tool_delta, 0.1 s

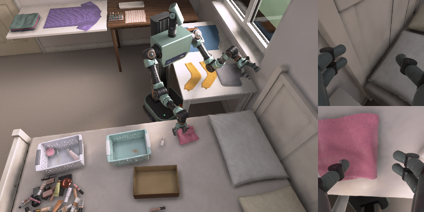R 171 1420 811, 1 100 -2, -97 0 -25, 70, tips 0 -44 146, 12 43 147, -12 43 147. L 717 1065 1120, 66 39 -64, -73 16 -66, 80, tips 0 49 145, 12 -48 146, -12 -48 147. Base. Camera 2131, 0 80 61, 100 0 0

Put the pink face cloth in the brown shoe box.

R500501498500500500499t500500500i500500500m500500500 L500500500500500500501t500500500i500500500m500500500 B500500500
